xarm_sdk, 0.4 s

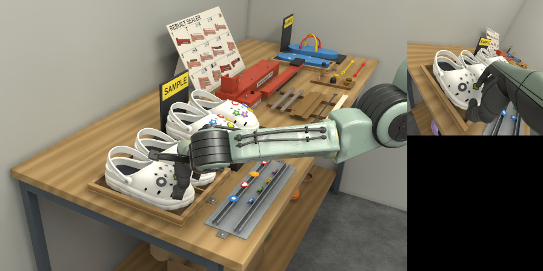R 628 310 56, 32 0 -95, 55 -81 19, 21, tips 22 28 129, 22 84 131, 8 52 89, -13 48 79. Base. Camera 76 963 644, 52 -71 -47, -80 -60 2
arm.set_servo_cartesian([628.3, 309.9, 56.4, 168.8, -14.7, 37.1])
arm.set_gripper_position(157)
arm.move_thumb(22.1, 27.9, 129.1)
arm.move_index(22.4, 84.3, 130.6)
arm.move_middle(8.0, 52.4, 89.4)
arm.move_ring(-13.2, 48.5, 79.5)
base.move(0.0, 0.0, 0.0)

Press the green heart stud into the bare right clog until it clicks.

arm.set_servo_cartesian([626.8, 313.4, 39.5, 170.4, -11.1, 38.4])
arm.set_gripper_position(156)
arm.move_thumb(21.6, 28.7, 128.4)
arm.move_index(22.8, 84.2, 130.3)
arm.move_middle(8.0, 52.4, 89.5)
arm.move_ring(-13.2, 48.5, 79.6)
